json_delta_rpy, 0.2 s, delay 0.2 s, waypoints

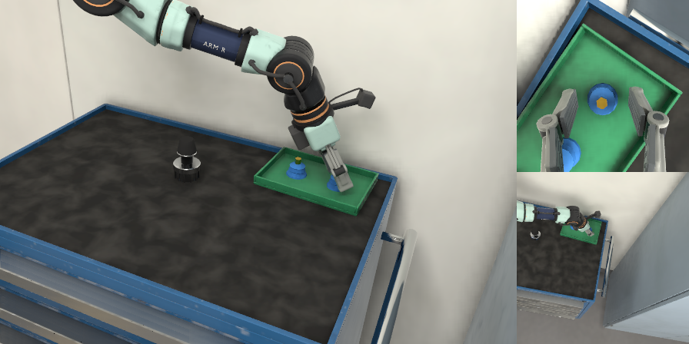R 499 190 32, 39 26 -88, 55 -83 0, 56. Base. Camera 653 -614 502, -31 80 -51, 92 39 6

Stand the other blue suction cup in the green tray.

{"arm": {"position": {"x": -5.5, "y": -3.2, "z": 27.0}, "rotation": {"roll": 0.0, "pitch": -0.1, "yaw": 0.0}, "grip": 1.00}, "base": {"forward": -0.1, "left": -0.1, "turn_left": 0.0}}
